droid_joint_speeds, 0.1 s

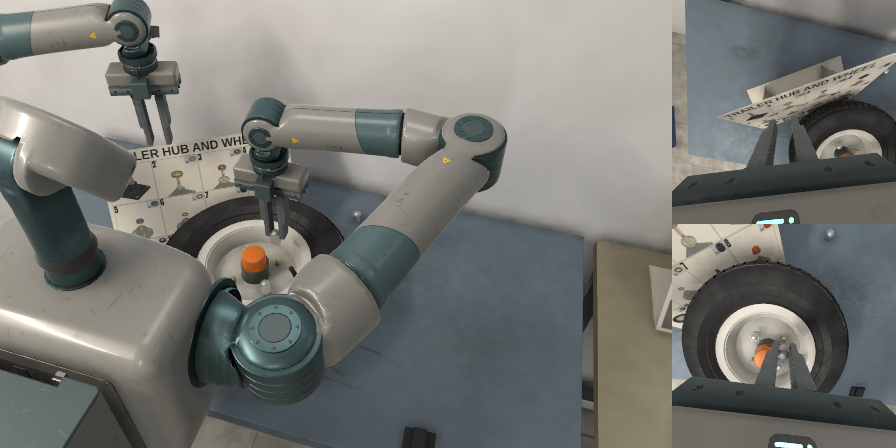R joints 97 28 -93 125 -85 87 -83, 462 -72 231, 0 0 -100, 0 -100 0, 18. L joints 105 44 -92 110 -77 95 -94, 560 220 323, 0 0 -100, 34 -94 0, 27. Torso joints 746. Base. Camera -279 -412 1086, 67 20 -72, 29 -96 1

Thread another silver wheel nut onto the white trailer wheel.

[-0.16, -0.01, -0.11, 0.01, -0.22, -0.07, 0.02, 1.00, 0.00, 0.00, 0.00, 0.00, 0.00, 0.00, 0.00, 0.79, 0.000, 0.000, 0.000, 0.00]
